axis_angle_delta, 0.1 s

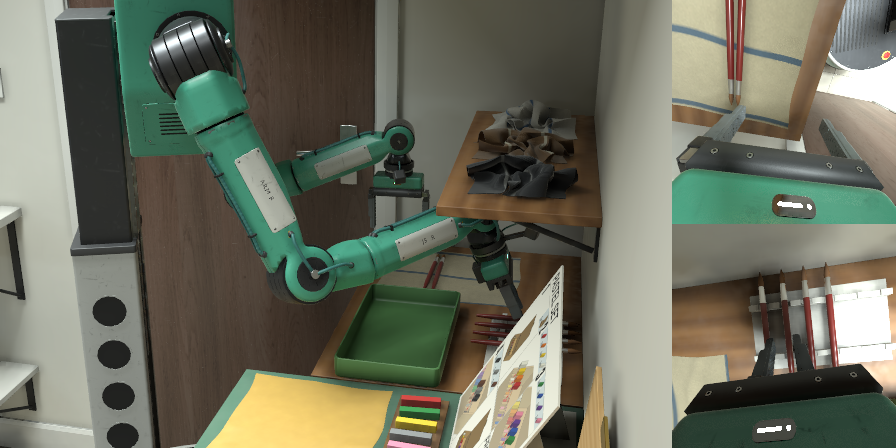R 663 -225 857, 40 -13 -91, -31 -95 0, 26. L 515 188 887, 1 0 -100, -94 35 -1, 110. Base. Camera 113 -1744 1629, 12 93 -35, 99 -13 -1

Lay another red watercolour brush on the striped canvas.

right position: -0.9 -4.0 -0.3; rotation: 0.01 0.01 -1.00 1.5
left position: 0.0 0.0 0.0
base: 0.0 0.0 0.0
